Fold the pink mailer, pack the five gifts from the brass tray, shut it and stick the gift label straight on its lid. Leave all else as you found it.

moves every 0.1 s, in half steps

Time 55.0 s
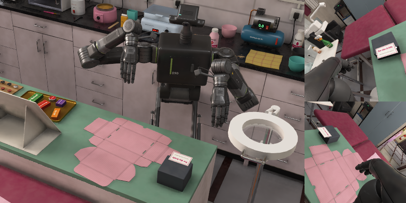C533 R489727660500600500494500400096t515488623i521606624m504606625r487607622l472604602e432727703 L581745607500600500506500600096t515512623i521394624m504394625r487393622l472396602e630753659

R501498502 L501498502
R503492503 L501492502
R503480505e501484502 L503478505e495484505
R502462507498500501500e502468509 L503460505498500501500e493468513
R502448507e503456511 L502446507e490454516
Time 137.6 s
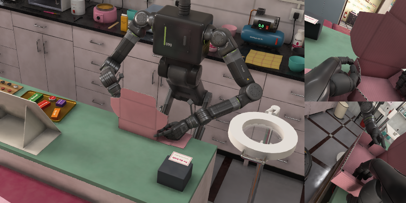C533 R484791669500600501590500457040t515523623i521577625m504578625r487590622l473574609e454765748 L526793640415544529533502594000t533422594i529390621m507460564r497462559l472464555e642761687

Ri499494499r500499500
R496498499t500502501i500493500m500498500l499498500
Rt500502500
Rm500498500r500499500l500498500
R496498499t500503500i499493499m500497500l500497500
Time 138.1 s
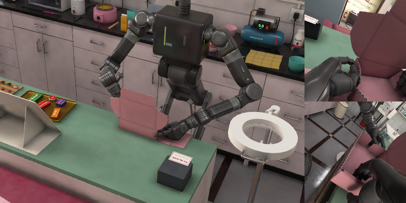C533 R483791669500600501590500457035t516526623i522574626m504576625r488589622l472572609e454765748 L526793640415544529533502594000t533422594i529390621m507460564r497462559l472464555e642761687

Rt500502500i499493499
Rt500502500i499493499r500499500 Li500503501
Rt500502500i500493499m500498500l500498500
Ri500493499m500498500
Rt500502500i500493499m500498500r500499500l500498500
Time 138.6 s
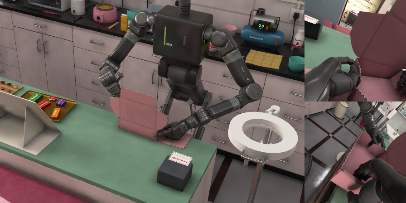C533 R483791669500600501590500457029t516529624i521571626m504573625r488588622l472569609e454765748 L526793640415544529533502594000t533422594i529390621m507460564r497462559l472464555e642761687

Rt500503500i500492499m500497500l500498500
Rt500504499i500492499r500499500
Rt500505498i500491498m500497499r500499500l500498500 Li499502500
Rt500506498i499490498m500496499r500499500l500498500
Rt500505499i499490498r500498500
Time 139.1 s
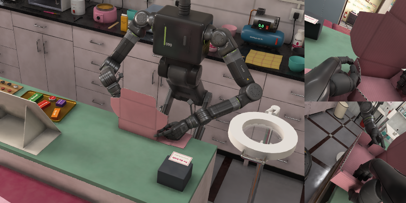C533 R483791669500600501590500457021t516534622i521569626m504570625r488586622l472566609e454765748 L526793640415544529533502594000t533422594i528391621m507460564r497462559l472464555e642761687

Rt500505499i499490498 Li500503501
R498498499t501506498i500489497m500497499r500498500l500499500 Li500502501
Rt501508497i500488497m500496499r500498500
Rt501509497r500498500l500499500
R496496501t501510497i499488497r500498500 Li500503501
Rt501511497i499487497m500496499r500497500
Rt501512496i499486496 Li500503502
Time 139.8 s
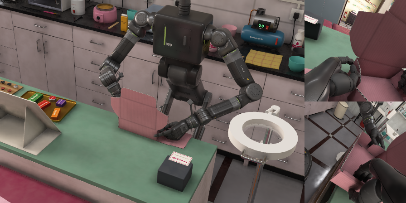C533 R483790669500600501590500457019t516535622i521568626m504569625r488582622l473564609e453765748 L526793640415544529533502594000t533422594i528391621m507460564r497462559l472464555e642761687

R498498499t501513496i500485496m500494499r500497500l500499500 Li500503502
Rt501514495i500484495r500497500 Ll495499504
Rt502515494i500483495r500497500 Li500503501
Rt502517494i499483495m500493498r500497500l500499500 Li500502501
Rt502518493i499482495r500496499 Ll495499503
R496498499t502519493
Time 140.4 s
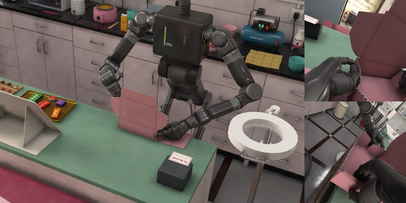C533 R483790669500600501590500457017t516535622i521567626m504568625r488577621l473563609e453765748 L526793640415544529533502594000t533422594i529389622m507460564r497462559l472464556e642761687

R496496499t502521491i499481494m500492497r500497500l500499500 Li500504501
Ll495498503
R498494499t502523490i499479493m500491497r500497500l500498500
hold
Rt503524489i500480493r500496499l500497499 Li501503501
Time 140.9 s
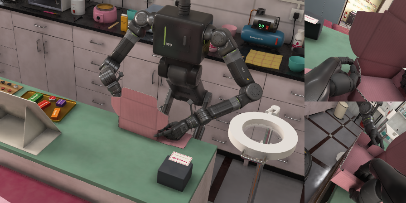C533 R483789669500600501590500457012t515537622i521564625m504565624r488572621l472562610e453764748 L526793640415544529533502594000t533422594i528390621m507460564r497462559l472464555e642761687

Ll495499503
Rt503524489i499482494m500494498r500497500l500497499
Rl500499500
Rm500496499r500498500
R501498496t503523489i499484494m500495499r500498500
R501496496r500498500 Ll495498502
